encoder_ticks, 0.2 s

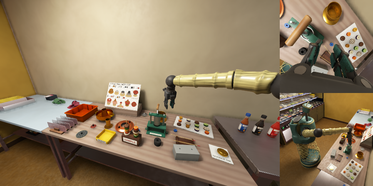R joints 134 40 47 90 -70 -73 34, 846 -317 1088, 22 -9 -97, 5 -99 11, 38. Torso joints 560. Base. Camera 143 -9 1451, 94 -8 -32, -8 -100 0
3572,2507,2578,3074,1256,1216,2433,38,560,0,0,2048

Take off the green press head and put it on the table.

3598,2467,2578,3087,1262,1230,2587,38,560,0,0,2048
